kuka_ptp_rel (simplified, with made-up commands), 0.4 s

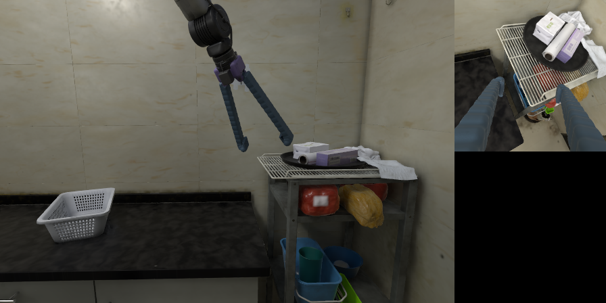R joints 88 32 98 -13 15 -3, 46 -936 373, -3 -59 -81, -95 -23 20, 140. Torso joints 208. Camera -461 -223 489, 69 -71 -17, -72 -69 -1

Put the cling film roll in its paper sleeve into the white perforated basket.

PTP_REL {A1 -0.06, A2 4.80, A3 -5.25, A4 -20.66, A5 -3.60, A6 32.35}
